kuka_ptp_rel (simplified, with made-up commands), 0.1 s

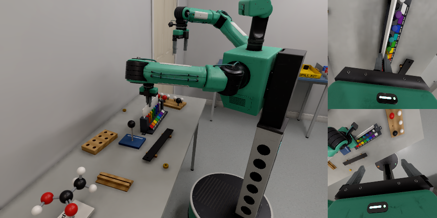R joints 123 17 -92 96 -58 95 -101, 487 8 476, 0 0 -100, 0 -100 0, 110. L joints 98 40 -113 101 93 -71 -12, 584 200 138, -1 0 -100, -95 -31 1, 4. Torso joints 672. Base. Camera -215 1117 722, 53 -72 -45, -80 -60 2

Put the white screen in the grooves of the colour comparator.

R: PTP_REL {A1 0.08, A2 0.00, A3 0.06, A4 -0.09, A5 0.08, A6 0.10, A7 -0.04}
L: PTP_REL {A1 -0.21, A2 -0.58, A3 -1.46, A4 -0.46, A5 -0.25, A6 1.58, A7 0.11}
L: GRIP(0.0)
SET_torso({t1 -1.2})
